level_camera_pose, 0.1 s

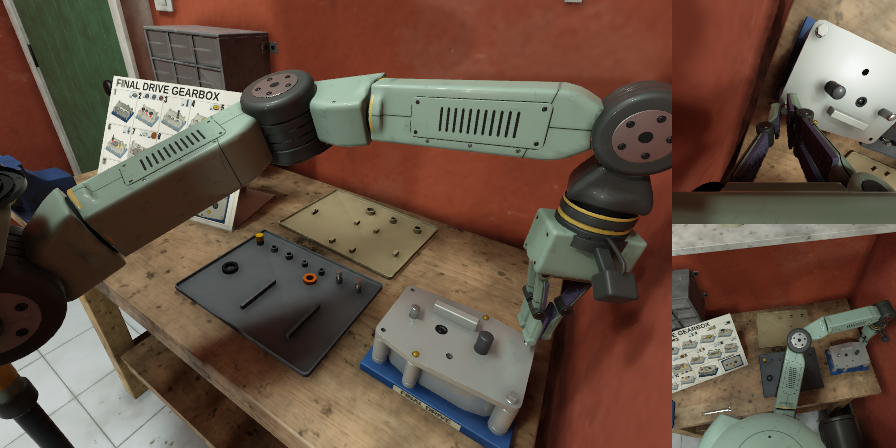R 263 323 289, 0 100 0, -98 0 19, 6. Base. Camera 432, 2 54 84, 100 -4 0
R566581322500600500402500519006 B500500500

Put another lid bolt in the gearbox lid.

R566582322500600500402500519000
